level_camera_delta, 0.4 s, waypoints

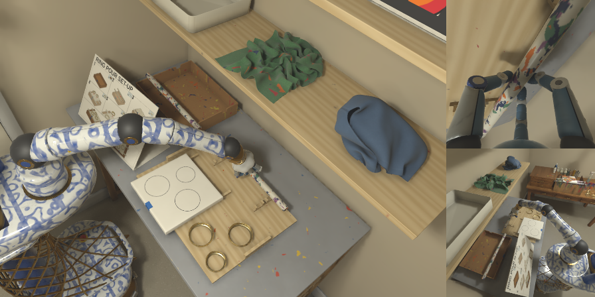R 194 1119 807, 41 86 30, 69 -51 52, 23, tips 0 -23 146, 14 11 144, -15 11 144. Base. Camera 1185, 6 78 63, 100 -8 0

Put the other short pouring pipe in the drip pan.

R482471527500500499485t500507497i497496498m504496498 B500500500
